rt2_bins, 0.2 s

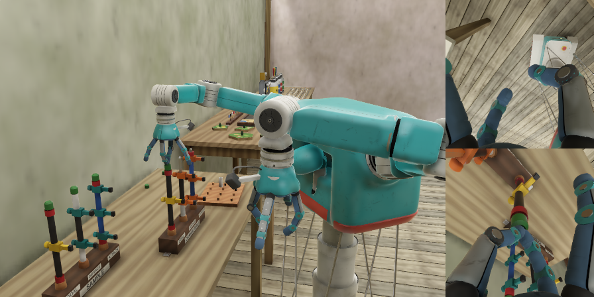R 480 -271 321, 3 1 -100, 56 83 2, 0, tips 0 -1 122, 76 0 122, 0 6 122, -76 0 122. L 386 360 367, 1 0 -100, 75 -66 1, 30, tips 0 22 123, 96 0 109, 0 -22 123, -96 0 108. Base. Camera 690 1003 728, -29 -92 -28, -95 31 -2

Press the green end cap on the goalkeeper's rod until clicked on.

0 128 128 130 128 128 128 255 128 128 128 128 128 128 128 128 128 129 128 129 128 128 128 128 128 128 193 128 128 128 128 128 128 128 128 128 128 128 128 128 128 128
